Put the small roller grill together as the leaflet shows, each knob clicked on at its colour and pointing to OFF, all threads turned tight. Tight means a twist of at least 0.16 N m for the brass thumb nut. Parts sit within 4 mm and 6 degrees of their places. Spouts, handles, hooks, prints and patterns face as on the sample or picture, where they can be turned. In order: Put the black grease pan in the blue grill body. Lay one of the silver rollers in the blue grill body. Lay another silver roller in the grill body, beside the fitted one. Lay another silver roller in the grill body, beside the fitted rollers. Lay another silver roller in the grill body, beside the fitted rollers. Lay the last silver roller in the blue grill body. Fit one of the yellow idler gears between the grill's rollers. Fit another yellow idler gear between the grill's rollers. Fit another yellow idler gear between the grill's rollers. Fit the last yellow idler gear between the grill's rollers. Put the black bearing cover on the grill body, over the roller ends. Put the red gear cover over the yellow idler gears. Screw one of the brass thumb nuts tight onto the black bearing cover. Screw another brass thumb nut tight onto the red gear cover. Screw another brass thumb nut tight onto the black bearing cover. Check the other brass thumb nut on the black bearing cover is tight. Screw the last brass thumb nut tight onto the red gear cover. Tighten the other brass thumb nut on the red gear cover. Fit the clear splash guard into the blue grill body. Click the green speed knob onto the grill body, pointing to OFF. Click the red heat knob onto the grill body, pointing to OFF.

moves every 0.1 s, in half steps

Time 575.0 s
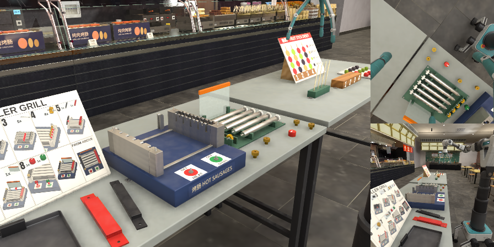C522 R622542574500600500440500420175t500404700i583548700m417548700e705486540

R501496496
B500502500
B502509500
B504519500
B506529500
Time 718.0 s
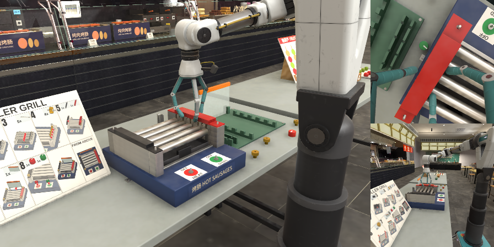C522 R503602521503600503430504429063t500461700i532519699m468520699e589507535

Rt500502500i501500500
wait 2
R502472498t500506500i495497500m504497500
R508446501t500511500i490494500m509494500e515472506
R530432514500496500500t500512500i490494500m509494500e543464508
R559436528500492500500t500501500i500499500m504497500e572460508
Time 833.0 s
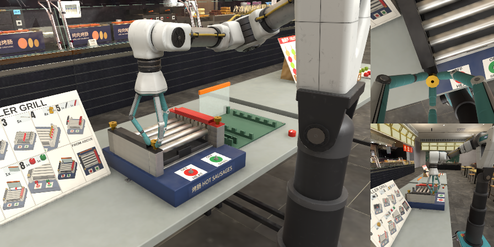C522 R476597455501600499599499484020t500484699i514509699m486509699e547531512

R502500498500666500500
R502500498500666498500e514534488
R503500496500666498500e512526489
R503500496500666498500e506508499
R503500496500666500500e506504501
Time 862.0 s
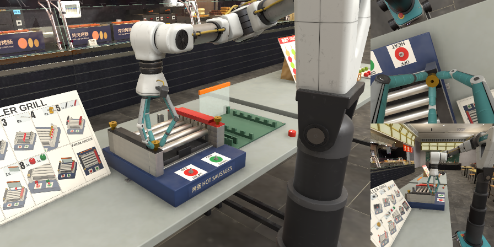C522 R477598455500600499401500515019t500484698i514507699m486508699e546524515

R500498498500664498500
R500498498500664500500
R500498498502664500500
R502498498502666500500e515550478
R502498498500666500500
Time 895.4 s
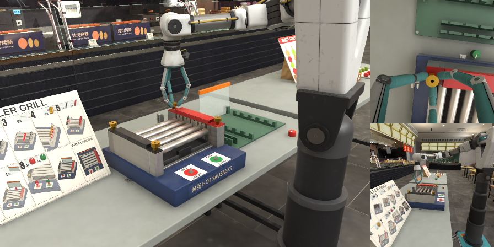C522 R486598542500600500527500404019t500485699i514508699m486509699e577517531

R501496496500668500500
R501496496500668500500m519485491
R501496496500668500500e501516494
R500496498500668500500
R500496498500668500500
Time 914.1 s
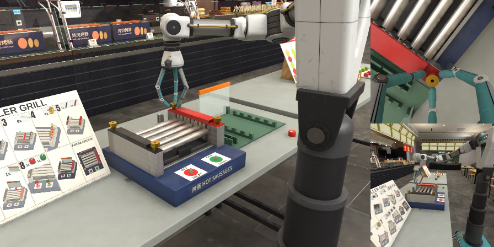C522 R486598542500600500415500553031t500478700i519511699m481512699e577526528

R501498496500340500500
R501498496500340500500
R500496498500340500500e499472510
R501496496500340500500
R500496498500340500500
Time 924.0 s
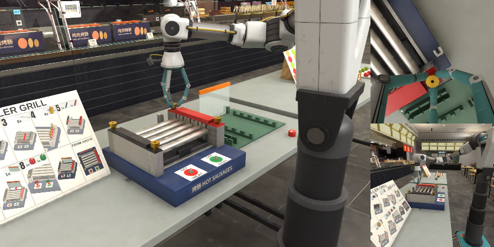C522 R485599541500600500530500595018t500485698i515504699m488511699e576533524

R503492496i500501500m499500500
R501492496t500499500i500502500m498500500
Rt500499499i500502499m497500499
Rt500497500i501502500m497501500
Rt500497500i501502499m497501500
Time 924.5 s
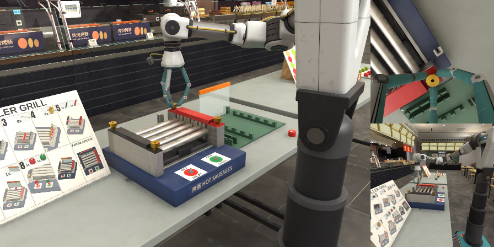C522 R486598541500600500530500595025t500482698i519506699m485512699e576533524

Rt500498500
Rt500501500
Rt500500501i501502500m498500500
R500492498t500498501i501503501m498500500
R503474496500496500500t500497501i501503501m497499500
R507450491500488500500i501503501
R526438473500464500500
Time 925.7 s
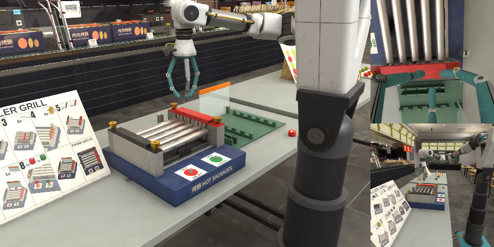C522 R498587529499600501470499595033t500477699i520511699m480512699e589528529

R594496404500362498500
R594502404498362498500
R596510402498364498500
R596520402498368498500
R582536416498388498500
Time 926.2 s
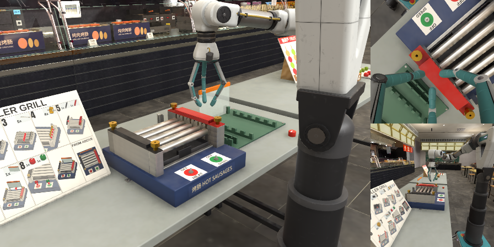C522 R516588511499600501406499534033t500477699i520511699m480512699e606524530

R563548436498414500500
R538554461500446500500e535498495
R519552478
R508534489500488500500
R503518494
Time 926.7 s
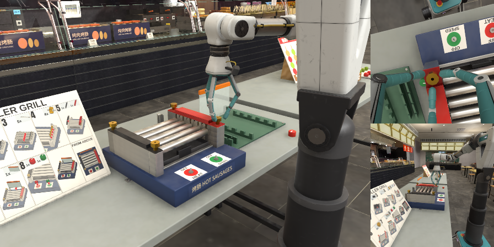C522 R525597503500600500400500496033t500477699i520511699m480512699e612524529

R501506496
hold
hold
hold
R501500496t500505500i495497500m504498500
Rt500510500i491495500m508495500
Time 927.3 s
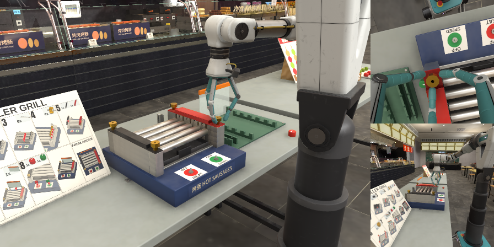C522 R525598503500600500400500495028t500480699i518510699m482511699e612524529

R501500496500502500500t500506498i491495497m508495498
R500500498500506500500t500500501i499500500m499500500
R498498498500514500500t500509497i488493495m512493496
R500498498500524500500t500520493i475486489m525486489
R500498498500536500500t500525490i468482485m531482486
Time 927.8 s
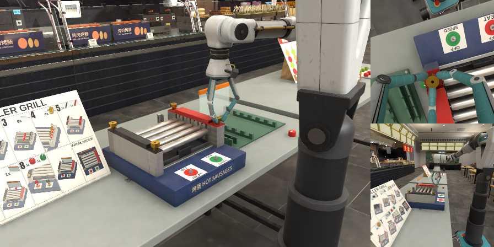C522 R525599503500600500400500503019t500485698i514507698m485509698e612525528

R500498498500550500500t500519493i474487489m525485489
R498496498500558500500
R498496498500562500500i473490489m522483490
R500496498500564500500i472490489
R500496498500564500500
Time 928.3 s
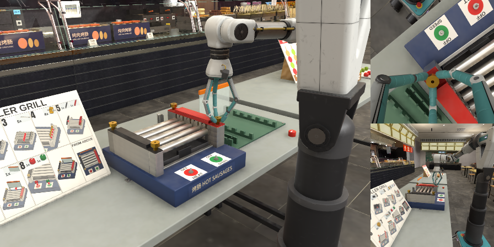C522 R525599503499600500409500541019t500485698i515505699m486510698e613526528

R500496498500566500500t500521492i468489486m526481487
R500498498500566498500t500518494i472491489m522482490
R500498498500566498500t500519493i470491488m524481489
R500496498500564500500t500522491i466489485m527479486
R500496498502564500500t500525490i462488483m530477484
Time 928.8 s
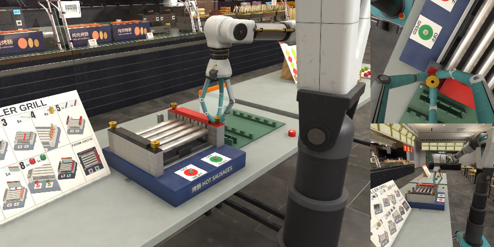C522 R525599503500600500435500576018t500485698i515505698m487510698e613529527

R500496498502564500500t500526490i460487482m531475483
R500496498500566500500i459489482
R500496498500564500500i458490481m529473483
R500496498500554500500i458492482m528472483
R500496498500540500500
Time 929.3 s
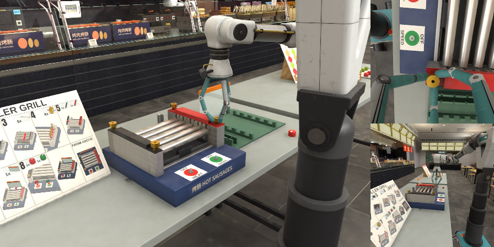C522 R525599503500600500470500595018t500486698i516503698m489512698e613531525

R500496498500530500500i457494482m527470483
R500496498500526500500
R500498498500494500500t501525490i456495481m526469483
hold
Rt501525490i455496481m526468482
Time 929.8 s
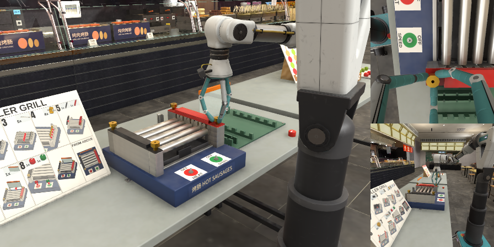C522 R524599503500600500474500596018t500486698i515504698m488511698e613532525

hold
Rt501525490i455497481m526468482
Rt500514495i475496491m517484492
R502496498t500501500i498499500m502498500
R502494498t500499500i501500500m499500500
R501492496t500499500i501501500m498500500
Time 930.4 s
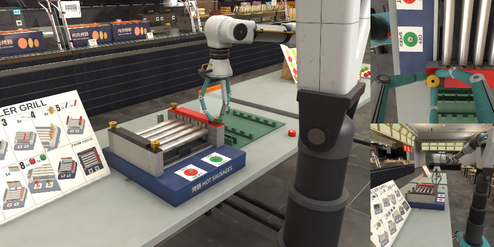C522 R525599503500600500472500596021t500484698i518504699m488512699e613531525

Rt500499500i500502500m497500500
Rt500498500i500502500m497501500
Rt500497500i501503500
Rt500498499i501502499
hold
Rt500499500i501502500m498500500
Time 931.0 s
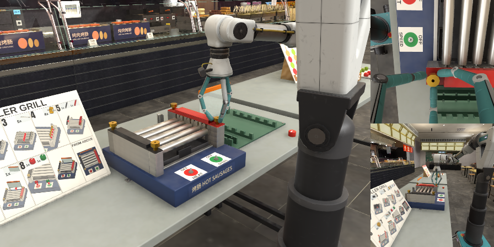C522 R525598503500600500473500596028t500480698i519507698m484513699e613531525

Rt500497502i501503501m497499501
R500488498i501504501
R500466500t500498501
R502448516500496500500t500499500m499500500
R502440545500494500500
R503446583500490500500
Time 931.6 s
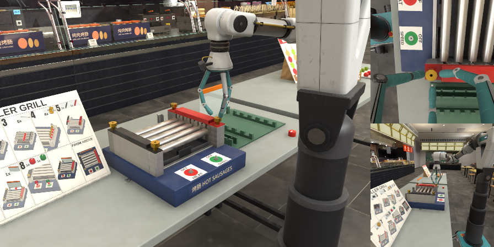C522 R525592505500600500471500596033t500477699i520511699m480512700e613528527

R504456620500484500500
R506466646500480500500
R506472660502478500500
R507478669502476500500
R507484671502474500500
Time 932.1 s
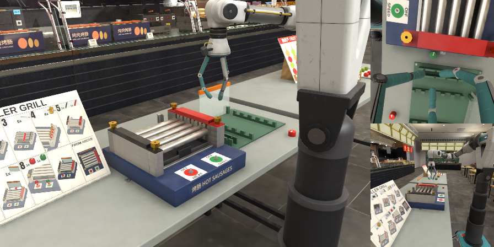C522 R526586532500600500460500592033t500477699i520511699m480512700e617520529

R507488671502472500500
R507490669502472500500
R507492669502472500500
R507494669502472500500
R509498669502472500500
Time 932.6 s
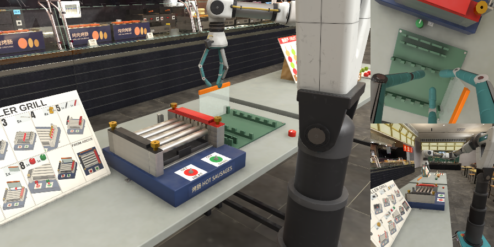C522 R527585566500600499444501583033t500477699i520511699m480512700e612517531

R507502669502472500500e424490512
R508510663504476501500
R507518652504480501500
R507526626504484501500
R506534588504488499500
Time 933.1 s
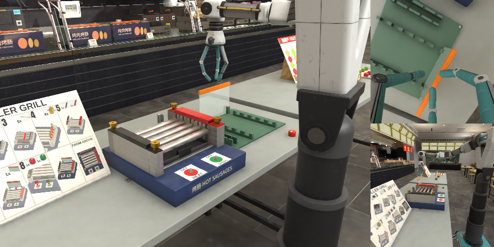C522 R528588598499600499432500573033t500477699i520511699m480512700e595516533

R503534549504492499500
R503522521
hold
hold
hold
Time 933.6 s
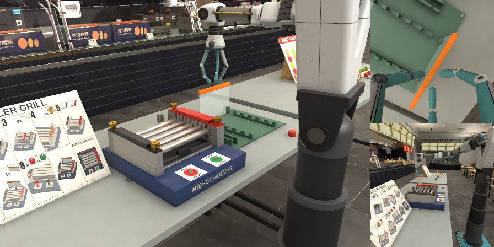C522 R529592605500600500429500571033t500477699i520511699m480512700e588516533

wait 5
R501496494
hold
hold
hold
R500514498
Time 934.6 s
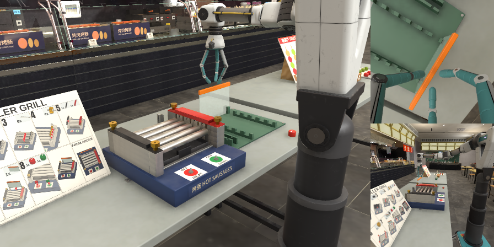C522 R528592604500600500429500571033t500477699i520511699m480512700e589516533

R502532498
R502544498500498500500
R503542496
R503528496
hold
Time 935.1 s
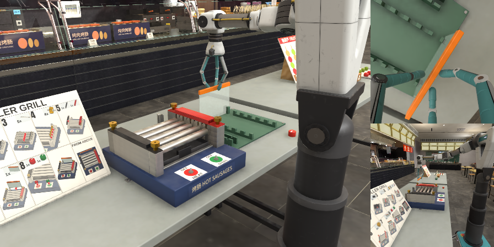C522 R529600605500600500429500570033t500477699i520511699m480512700e587519532

hold
hold
hold
Rt500502500i498499500m502498500
Rt500508500i493497500m507495500
Rt500512500i490495500m510494500
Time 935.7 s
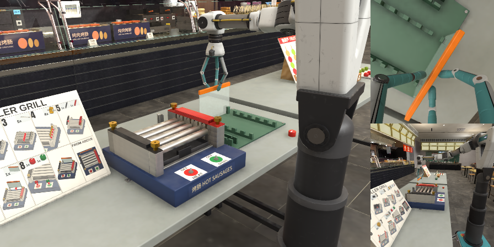C522 R529600605500600500429500570024t500482699i516509699m484509700e586519532

Rt500511500i490495500m510494500
Rt500503499i495497499m505497498
Rt500511495i485490493m516490492
Rt500522490i474483486m527483485
Rt500526488i472482484m528482484
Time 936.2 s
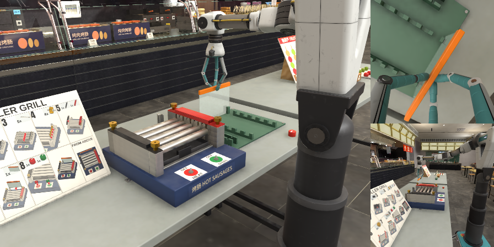C522 R529600605500600500429500570006t500487698i506506697m495506697e586519532

Rt500528488i476481487m524481487
Ri478481487m522480487
Rt500525490i478480487
Ri478479487m521479487
hold
Ri479478487m521478487
hold
Rt500526489i480478487m520478488
hold
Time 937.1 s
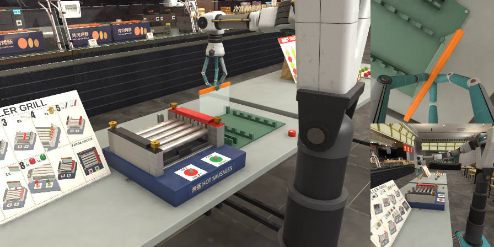C522 R529600605500600500429500570005t500487698i505505697m495505697e586519532

Rt500527489i481479488m519478488
R501492494
Ri481479488m518478488
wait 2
Ri483478488m517477488
hold
Rt500528488m516477489
R501486496
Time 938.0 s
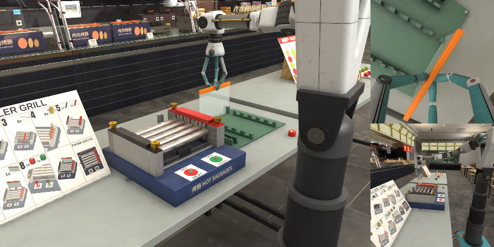C522 R529600605500600500429500570005t500486698i505504697m495504697e587519532

R501468496i484478489m515477489
R501442494
R501416494
R490396483i485478489m514477490
R471388462
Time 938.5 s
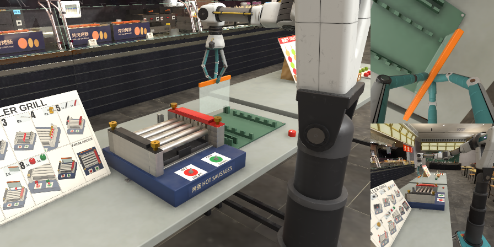C522 R528590605500600501429500570005t500485698i505504697m495503697e589516533

R445392434498500502500t500530488i486478490m513477490e499472508
R423404411e489480505
R408418394e478488501
R397430383498500502500e468498496
R394442378i487478490m512477491e458502494
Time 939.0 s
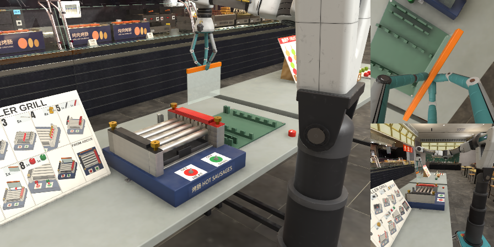C522 R514573589499600500429499570005t500485698i506503697m495503697e588513534

R392446376500500502500
R390452374499500504500
R390456374
R388460374497500504500e433486491
R388464374e427482488
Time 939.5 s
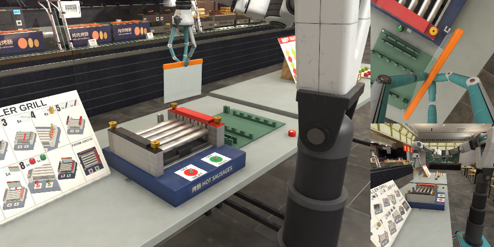C522 R492564566497600500429498570005t500485699i506503697m495503698e577514532

R388468374e425470488
R388472372498500502500e420472483
R388478374e412478476
R386486373497500504500e408490467
R392500378
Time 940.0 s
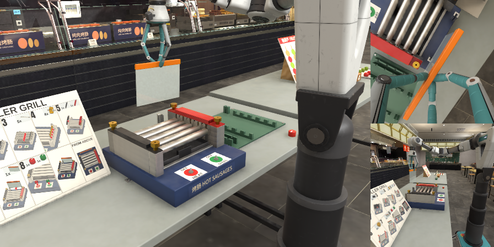C522 R470560542496600499429498570005t500485699i506503697m495503698e561509528

R402518388
R423534411
R452544441500500502500
R474540468
R492526485
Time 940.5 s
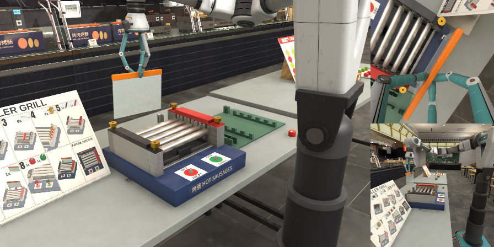C522 R455566526495600498429498570005t500485699i506503697m495503698e549513522

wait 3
R501496496
hold
hold
R501496496
R501498496
hold
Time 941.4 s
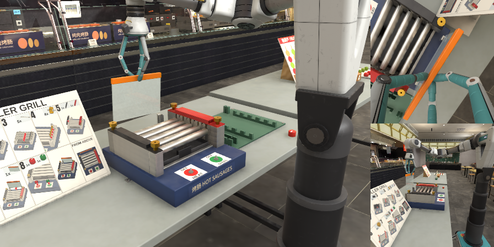C522 R455568525495600498429498570005t500485699i506503697m495503698e549514521

Rt500531487i488478490
hold
hold
R498500500502500498500
R496506501503500496500
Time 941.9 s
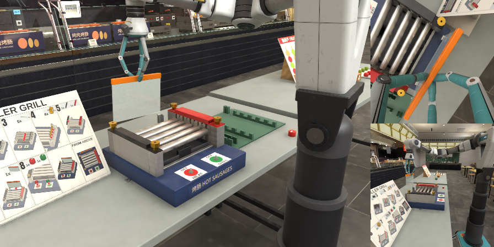C522 R455569526495600498429498570005t500485698i506503697m495503698e549514521

R496510501
R498514500
R500514498
R501516496
R501514496
